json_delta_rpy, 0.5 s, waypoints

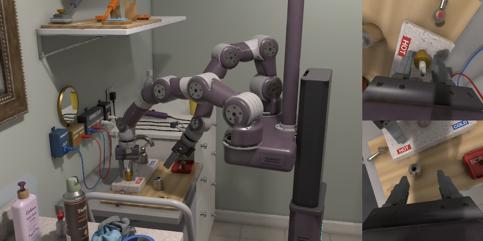R 401 -4 131, 58 -3 -81, -5 -100 0, 62. L 573 53 73, 1 -1 -100, 93 38 1, 43. Base. Camera -241 1446 782, 36 -89 -29, -93 -38 -1

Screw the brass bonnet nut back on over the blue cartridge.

{"right": {"position": {"x": 0.1, "y": -0.1, "z": 0.0}}, "left": {"position": {"x": 0.0, "y": 0.3, "z": -0.1}, "rotation": {"roll": 0.1, "pitch": 0.5, "yaw": 61.6}}, "base": {"forward": 0.1, "left": 0.0, "turn_left": 0.0}}
